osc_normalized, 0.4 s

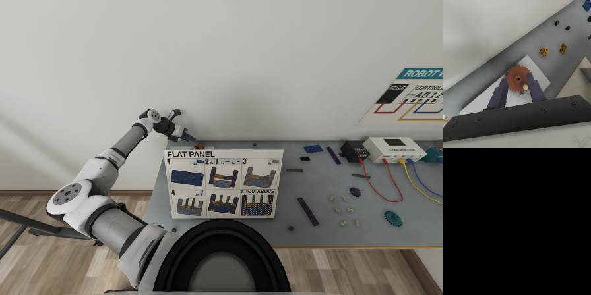R 797 163 108, 25 -57 -79, -47 -78 42, 38. Base. Camera 247 0 685, 65 0 -76, 0 -100 0

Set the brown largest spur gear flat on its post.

[0.000, -0.035, -0.118, -0.013, 0.043, 0.068, 0.31, 0.000, 0.000, 0.000]
